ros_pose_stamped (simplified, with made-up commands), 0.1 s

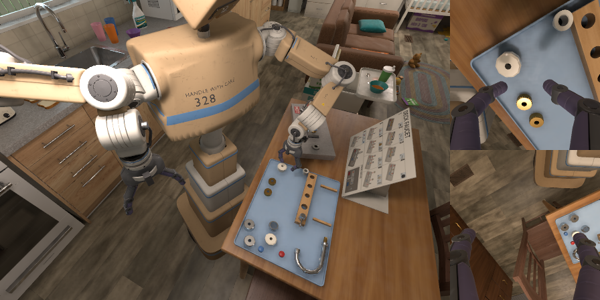R 296 -338 1163, 0 0 -100, 0 100 0, 126, tips 0 -74 146, 0 74 147. L 285 234 842, 0 0 -100, 100 6 0, 47, tips 0 32 146, 0 -31 147. Base. Camera 633 -340 1663, -55 36 -76, 57 82 -2
right_pose: {position: {x: 0.2963, y: -0.3377, z: 1.1629}, orientation: {x: 0.000, y: -1.000, z: 0.001, w: 0.001}}
right_gripper: {position: 0.1261}
right_thumb: {thumb_x: 0.0000, thumb_y: -0.0744, thumb_z: 0.1461}
right_index: {index_x: 0.0000, index_y: 0.0737, index_z: 0.1467}
left_pose: {position: {x: 0.2853, y: 0.2339, z: 0.8416}, orientation: {x: -0.686, y: -0.728, z: 0.000, w: 0.002}}
left_gripper: {position: 0.0471}
left_thumb: {thumb_x: 0.0000, thumb_y: 0.0323, thumb_z: 0.1462}
left_index: {index_x: 0.0000, index_y: -0.0314, index_z: 0.1470}
base: {forward: 0.0000, left: 0.0000, turn_left: 0.000}

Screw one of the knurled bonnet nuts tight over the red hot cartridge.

right_pose: {position: {x: 0.2962, y: -0.3382, z: 1.1628}, orientation: {x: 0.000, y: -1.000, z: 0.001, w: 0.001}}
right_index: {index_x: 0.0000, index_y: 0.0736, index_z: 0.1468}
left_pose: {position: {x: 0.2858, y: 0.1798, z: 0.8234}, orientation: {x: -0.684, y: -0.730, z: 0.001, w: 0.003}}
left_gripper: {position: 0.0472}
left_thumb: {thumb_x: 0.0000, thumb_y: 0.0324, thumb_z: 0.1462}
left_index: {index_x: 0.0000, index_y: -0.0312, index_z: 0.1469}
base: {forward: -0.0001, left: 0.0001, turn_left: 0.000}
